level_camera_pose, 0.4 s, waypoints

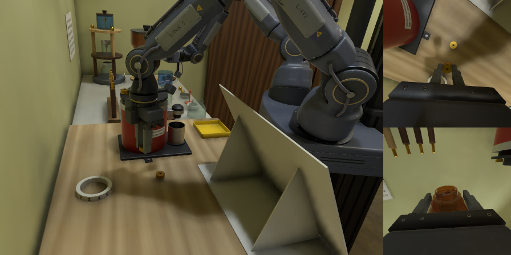R -164 208 1090, -85 0 -53, 53 0 -85, 79. L -101 359 633, 0 100 0, 65 0 -76, 23. Base. Camera 470, 3 42 91, 100 -7 0
R459552523415500447553500415079 L475590408500600500565500424023 B500500500

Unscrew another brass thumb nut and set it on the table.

R459552523415500447553500415077 L475605408500600500566500425020
